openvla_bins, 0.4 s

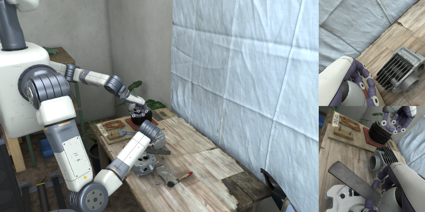R -68 204 1182, -6 84 54, -1 -54 84, 12, tips 18 28 107, 17 66 109, 6 45 63, -10 43 56, -22 42 51. L -103 57 1328, 4 89 45, -94 20 -29, 0, tips 17 -39 106, 20 -51 108, 7 -44 68, -10 -41 61, -21 -40 55. Base. Camera 764, 0 -91 -42

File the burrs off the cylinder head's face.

96 142 103 132 128 129 0 128 128 128 128 128 128 128 128 128 128 128 128 128 128 128 128 128 128 128 128 128 1 128 128 128 128 128 128 128 128 128 128 128 128 128 128 128 128 128 128
